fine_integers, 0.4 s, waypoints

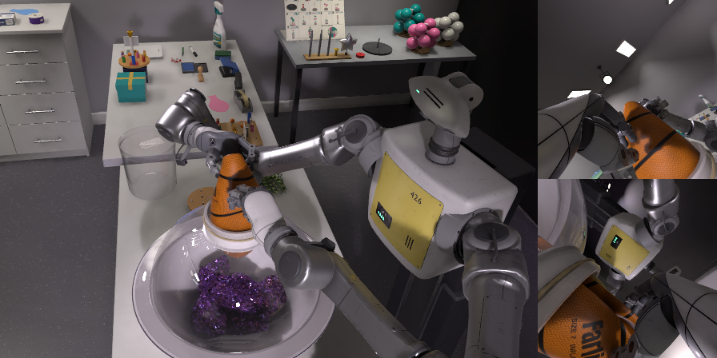R 494 -174 538, 14 99 -1, -99 14 1, 57, tips 12 12 134, 25 84 136, 6 86 135, -11 80 132. L 515 -57 532, 10 -76 -64, -8 64 -77, 9, tips 16 -38 135, 25 -63 136, 6 -63 136, -12 -64 131. Base. Camera 814 631 1204, -35 -70 -62, -91 41 5
49439,-17365,53769,-11080,12800,11089,5659,1231,1246,13423,2500,8409,13558,610,8642,13516,-1096,7986,13162,51525,-5683,53186,-1803,27965,-13020,883,1645,-3810,13461,2464,-6293,13600,626,-6333,13588,-1157,-6368,13115,0,0,0

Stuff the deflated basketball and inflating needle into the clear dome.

49331,-17154,53849,-11123,12731,11082,5262,1255,1598,13426,2428,8266,13546,608,8621,13512,-1099,7973,13163,51303,-5622,53192,-1796,27960,-13028,898,1630,-3818,13461,2460,-6286,13600,643,-6369,13503,-1159,-6352,13108,-4,20,4
